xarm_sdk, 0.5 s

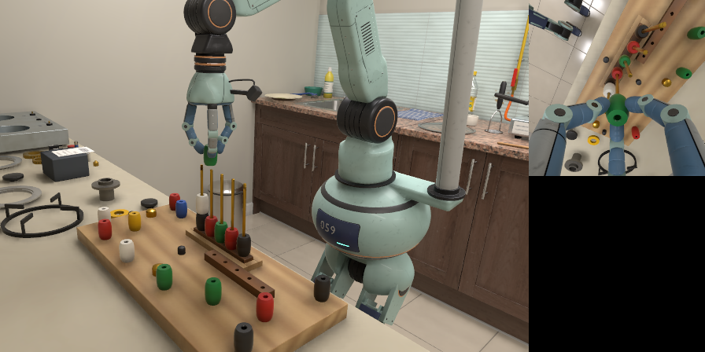R 447 -38 241, 0 0 -100, 100 0 0, 22, tips 0 -18 146, 17 10 146, -17 10 146. Base. Camera 908 625 450, -64 -70 -31, -74 67 4
arm.set_servo_cartesian([447.4, -38.5, 240.7, -179.8, -0.2, 89.9])
arm.set_gripper_position(133)
arm.move_thumb(0.0, -17.9, 146.4)
arm.move_index(16.7, 9.7, 146.1)
arm.move_middle(-17.4, 10.0, 145.6)
base.move(0.0, 0.0, 0.0)

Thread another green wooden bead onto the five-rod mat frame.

arm.set_servo_cartesian([447.4, -38.4, 216.2, -178.2, -1.1, 89.9])
arm.set_gripper_position(45)
arm.move_thumb(0.0, -8.0, 142.0)
arm.move_index(3.5, 2.3, 139.8)
arm.move_middle(-5.7, 3.9, 139.7)
base.move(-0.1, 0.0, 0.0)
